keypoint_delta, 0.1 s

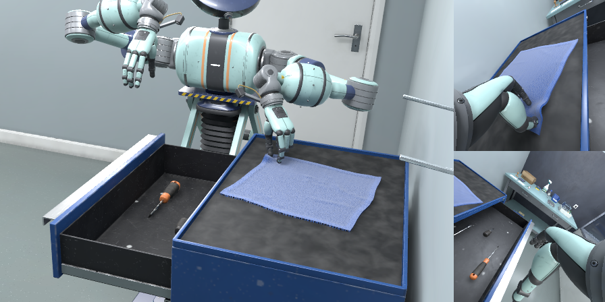R -212 438 1591, 0 100 0, -29 0 -96, 96, tips 15 -12 123, 21 106 124, 4 106 125, -13 107 122. L 167 602 1465, 0 100 -1, -46 1 89, 16, tips 16 -26 124, 16 -71 125, 6 -43 71, -10 -41 63. Camera 779, 2 38 93, 100 -6 0

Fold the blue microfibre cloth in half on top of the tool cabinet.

R500500500500500500500500500 L505502525497499506502500498t500502500i499500500m500500501r500500501
